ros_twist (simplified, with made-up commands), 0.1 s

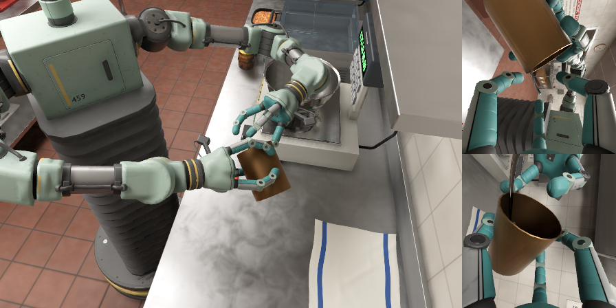R 570 228 374, 22 95 -22, 53 7 84, 73, tips 0 -81 147, 21 16 148, -21 15 147. L 472 252 357, 18 -95 -25, 44 -15 89, 61, tips 0 41 147, 32 -19 147, -33 -19 146. Camera 896 -75 912, -55 36 -76, 55 84 0

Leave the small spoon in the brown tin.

right_twist: {linear: {x: 0.000, y: 0.000, z: 0.000}, angular: {x: 0.00, y: 0.00, z: 0.00}}
right_gripper: {position: 0.058}
right_thumb: {thumb_x: 0.000, thumb_y: 0.000, thumb_z: 0.000}
right_index: {index_x: 0.000, index_y: 0.000, index_z: 0.000}
right_middle: {middle_x: 0.000, middle_y: 0.000, middle_z: 0.000}
left_twist: {linear: {x: 0.000, y: 0.000, z: 0.000}, angular: {x: 0.00, y: 0.00, z: 0.00}}
left_gripper: {position: 0.110}
left_thumb: {thumb_x: 0.000, thumb_y: 0.082, thumb_z: 0.002}
left_index: {index_x: 0.076, index_y: -0.042, index_z: 0.003}
left_middle: {middle_x: -0.074, middle_y: -0.043, middle_z: 0.001}
